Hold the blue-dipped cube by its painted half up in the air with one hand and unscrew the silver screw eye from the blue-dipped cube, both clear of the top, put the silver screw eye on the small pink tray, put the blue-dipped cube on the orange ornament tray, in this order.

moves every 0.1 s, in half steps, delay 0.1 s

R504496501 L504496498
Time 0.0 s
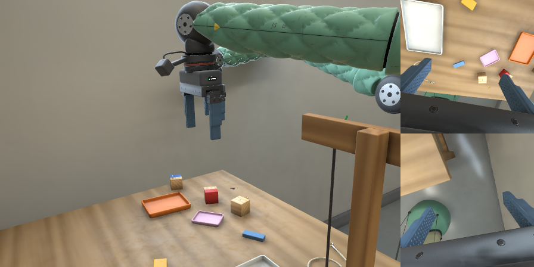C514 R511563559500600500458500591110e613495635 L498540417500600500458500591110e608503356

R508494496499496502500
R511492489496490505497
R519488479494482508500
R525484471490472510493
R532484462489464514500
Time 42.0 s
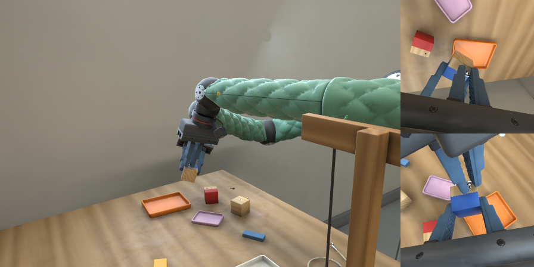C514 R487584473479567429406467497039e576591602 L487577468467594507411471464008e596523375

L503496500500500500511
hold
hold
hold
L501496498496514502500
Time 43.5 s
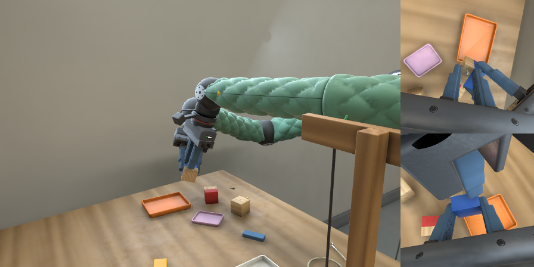C514 R487584473489570429407468483039e573590599 L487577468467594508471482594019e596521375

R500494500503492500500 L503496500463608509500e493512515
R501496498504490498500 L502496497460610510500
R502496501504490498500 L503494500460608510500e495504519
R502496501503492500500 L504496501460610510500
R500494500503492500500 L503496500463610509500e493512515
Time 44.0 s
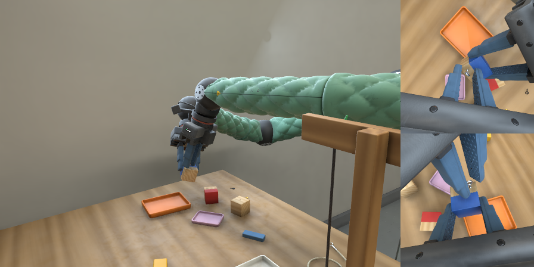C514 R486584474496572431408470474039e570589596 L486577468466594507570520568019e596520375

R501494498503490500500 L504498498463608509500
R501494498503490500500 L502496497461608511500e492510517
R501496498504492501500 L504496498460608510500
R500494500504492501500 L503494500460610510500e493510520
R502494501503490500500 L503498500461608508500
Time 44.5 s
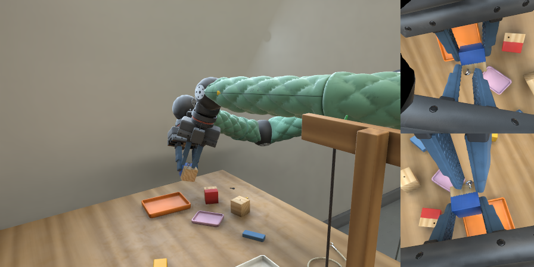C514 R485584474501575433411471466039e568588593 L487577468467594508590534472019e596519375

R502496501504490498500 L503496500461610508500e494512518
R500496500504492498500 L503498500463608509500
R501494498503492500500 L503496500461608511500e495506516
R501494498503490500500 L504498498461610511500
R501496498503490500500 L504494498460610510500e495506516
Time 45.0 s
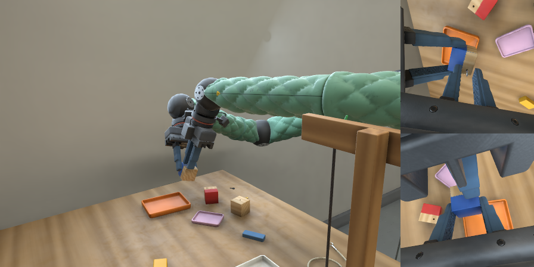C514 R485583474508576436414473457039e566588590 L486577468466594508520515403019e597519375

R501496498503492500500 L504496498461608508500
R501496498503492500500 L503496500463604509500
R500494500503492500500 L503496500468590508500e493514515
R500494500503494500500 L503496500476568505481
L503494500488536503500
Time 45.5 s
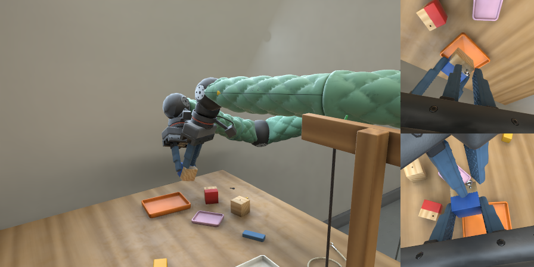C514 R484583474513578438417475451039e564587588 L486577468466594507445487418019e597519375

hold
hold
L503496500503492500500
R504498498500502500500 L503496500512466497500
R506498499499506502500 L503496500522438494500e495512516
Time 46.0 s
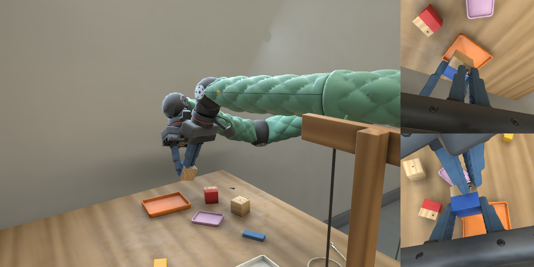C514 R484583474513578438417475451039e564587587 L486577468467594507440485422008e597519375

R506498499499508502500 L503496500530414493500
R506496499497508500500 L503494500536398492500e493512515
R506496499497508500500 L503494500538390494500
R504496498497508500500 L502496497538392494500e493512515
R506498499499508502500 L504498498539390492500
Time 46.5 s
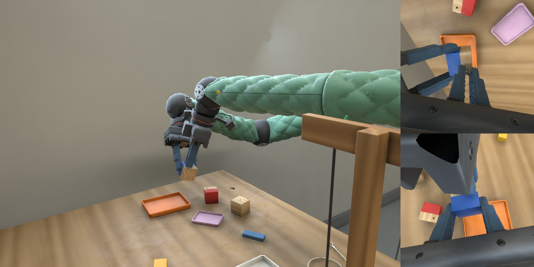C514 R485583474508576436413473458039e566588590 L487577468467594508528518406008e597519375

R504498498497510500500 L501496498539390492500
R503496500496510502500 L501496498537392491500e491516518
R506498499496510502500 L503496500537390491500
R506496499499508502500 L504494498539390492500e493512515
R506498499497508500500 L504498498539392492500
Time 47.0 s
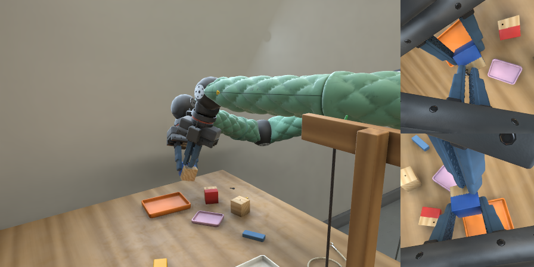C514 R485584474501574433411471466039e568588593 L487577468467594507590534471008e596519375

R504496498497508500500 L501496498539392492500e495512516
R504496501497510500500 L503496500539392492500
R504494501496510502500 L503494500539390492500
R506496499496508502500 L504496498540392490500e491518515
R504498498497508500500 L504496498540390490500
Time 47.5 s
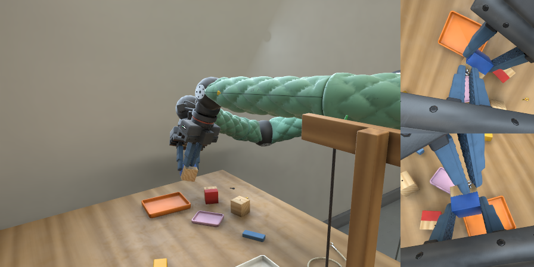C514 R486584474495572431408470475039e570589596 L487577468467594508564517575008e596520375

R504496498497508500500 L504494498539390492500e492512517
R504498498497510500500 L504494498537392491500
R503496500496510502500 L503492500539392492500e494510518
R504498501497510500500 L504492501539392492500e493514515
R506498499497510500500 L506490499539392492500e493516512
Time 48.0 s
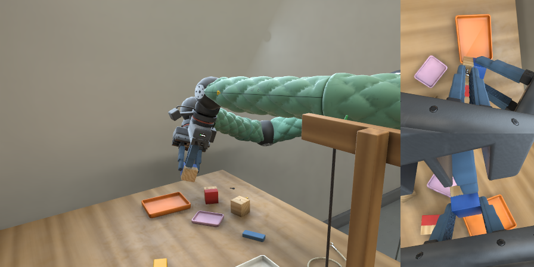C514 R486584474489570429407468482039e572590598 L487577468466594507481486597008e596520375

R504498498499508502500 L506490499537398491500e495512514
R504498498499506502500 L505494496533410493500
R504496498499506502500 L504494498524434495500
L503494500512464497500
L503496500
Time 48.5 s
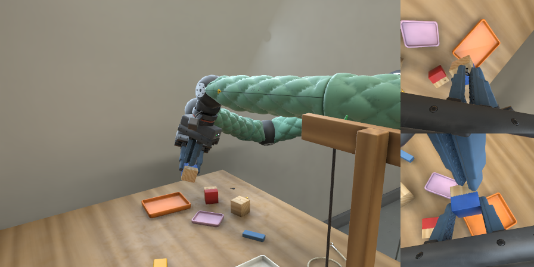C514 R487584473484569429406467489039e574590600 L487576468467594508420467550008e597521374

hold
hold
L504492498
R500496500498500499500 L507488498
R494500501498500496500 L512486491500500497500
R487506500497498490500 L517488485498500493500
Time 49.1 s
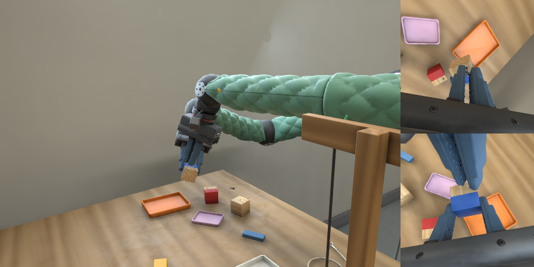C514 R487584473484569429406468490039e574590600 L487575468467594508418467548008e597521374

R470514500495498484500 L521492476497500488500
R450522502494498475500 L528496466496500479500e495508509
R436528504492498468500 L530508458494500475500e495510509
R436528504491498465500 L530518458494500475500e495516509
R446526504492500471500 L528534461495500476500
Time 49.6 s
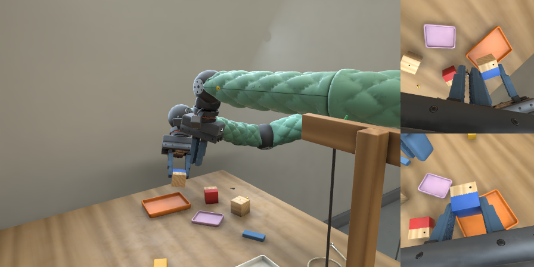C514 R476589474498567426402484489039e569593592 L493575461480598505415480549008e597520372

R463516502495500481500 L524548468496500479500
R480506503 L519562475497500485500
L516570482497500490500
L512570484498500493500e492546514
L511564489498500493500
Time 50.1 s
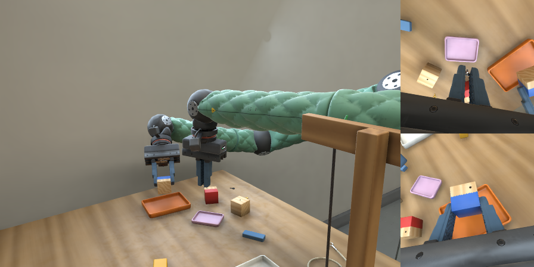C514 R467594475509563423401500488039e565595583 L497589453496600501413496549008e597527370

L507548490
L505534494500500497500
R504496498 L504514495
hold
hold
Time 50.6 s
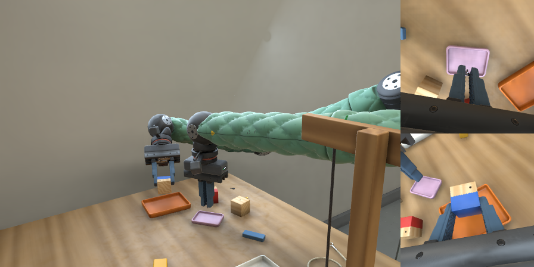C514 R467594475509563423401500489039e565595583 L499601451500600500413500549008e597533370

hold
L503504500
L503512500
L504520498
L504522498
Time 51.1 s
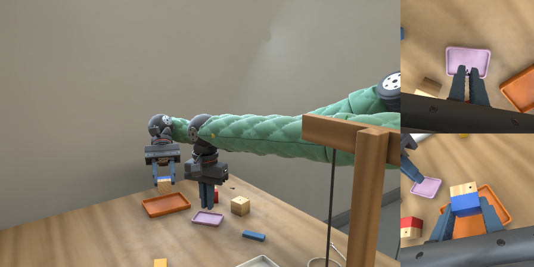C514 R468594475509563423401500489039e565596583 L499604451500600500413500549008e597535370

L504520498
L503516500
L503512500
L503508500500500500512
hold
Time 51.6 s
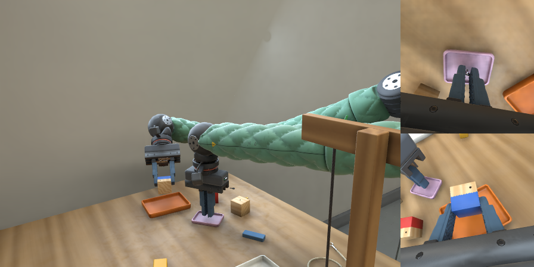C514 R468594475509563423401500489039e565596583 L499609451500600500413500549008e596538370

hold
hold
hold
hold
hold
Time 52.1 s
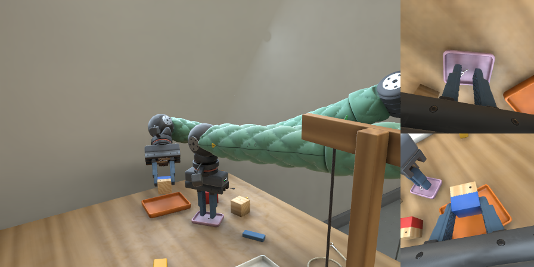C514 R468594475509563423401500489039e565596583 L499609451500600500413500549020e596538370

hold
hold
R502504501e497498490 L504488498
R500512500e497502488 L504478498500500500507
R502524501 L506462495
R503534500 L512450494500500500523e498484506
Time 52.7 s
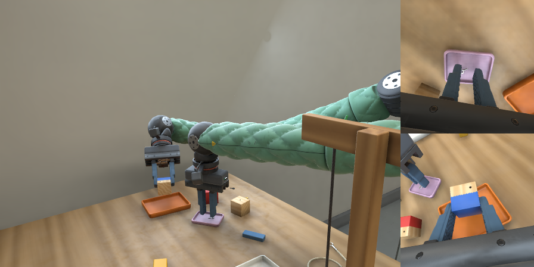C514 R467595475509563423401500489039e565595583 L499607451500600500413500549020e597537370

R503534500e502520484 L520432487e505470496
R503530500e499520484 L527418485499500502519
R503524500 L530420480
R500510500 L529418479500500500508
R503508500 L525440484
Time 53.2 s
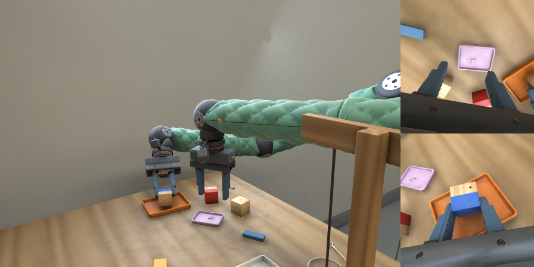C514 R467604475509563423401500489039e567598583 L504590448499600499413500549062e600526364

R503506500 L517456488
R503502500 L511478496
hold
hold
L504496498
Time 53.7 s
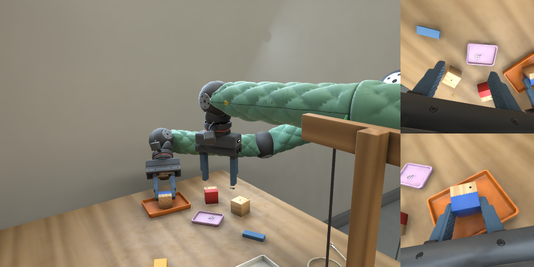C514 R467606475509563423401500489039e567599583 L507581445500600500413500549070e602522360

R503494500500500500519 L504496498
hold
hold
hold
hold
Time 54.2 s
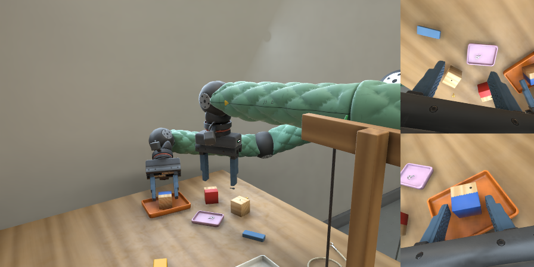C514 R467606475509563423401500489058e567599583 L507581445500600500413500549070e602522360

R501490506
R501482511
R500468520
R501456526500500500508
R498436529
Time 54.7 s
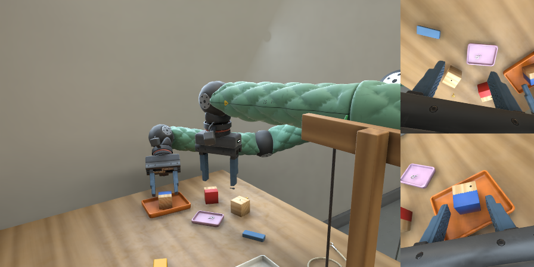C514 R467601479509563423401500489058e567597585 L507581445500600500413500549070e602522360

R499424527500500500517
R499412524
R501416521500500500505
R502428514e483472492
R503446510
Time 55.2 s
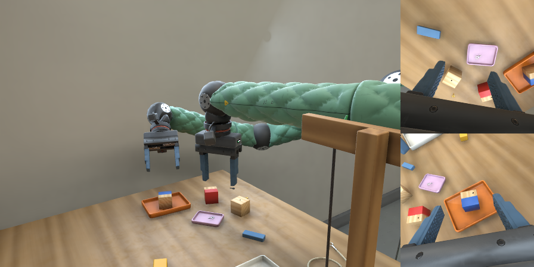C514 R466582485509563423401500489080e565589587 L507581445500600500413500549070e602522360

R502470504
hold
hold
hold
hold
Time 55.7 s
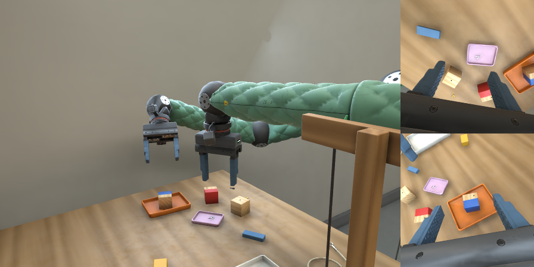C514 R466579486509563423401500489080e564587588 L507581445500600500413500549070e602522360

hold
hold
hold
hold
hold
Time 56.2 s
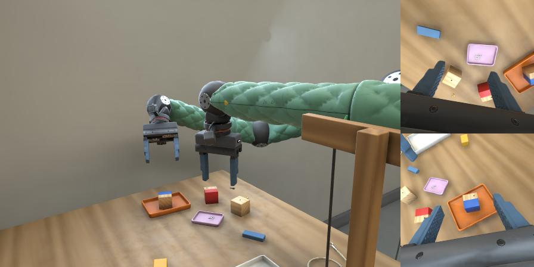C514 R466579486509563423401500489080e564587588 L507581445500600500413500549070e602522360

done
